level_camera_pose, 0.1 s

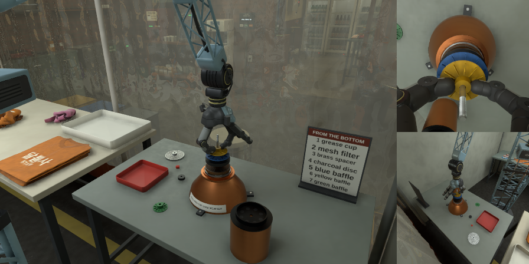R 54 489 900, 0 100 1, 86 -1 51, 21, tips 0 -23 157, 30 125 157, 0 21 160, -30 124 157. Camera 693, -1 42 91, 100 3 0
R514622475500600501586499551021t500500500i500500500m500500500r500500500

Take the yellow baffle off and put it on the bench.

R514622475500600501586499551019t500501499i500499501m500496499
